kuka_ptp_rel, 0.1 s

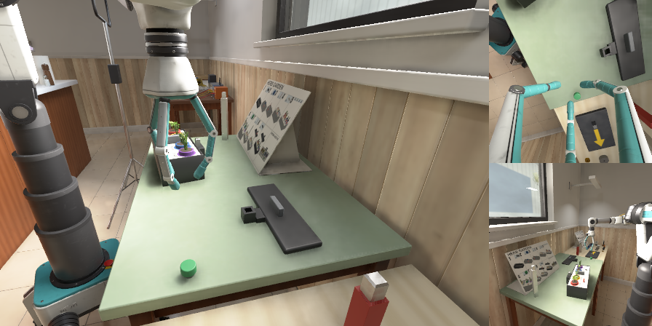R joints 105 116 -109 113 -98 87 -111, 247 -544 157, 0 0 -100, 32 -95 0, 46, tips 0 -30 199, 25 15 199, -25 15 199. Torso joints 430. Base. Camera 109 -931 362, 54 74 -41, 81 -59 1

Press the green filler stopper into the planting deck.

PTP_REL {A1 0.20, A2 0.37, A3 -2.39, A4 -2.80, A5 -0.38, A6 -2.57, A7 -2.74}
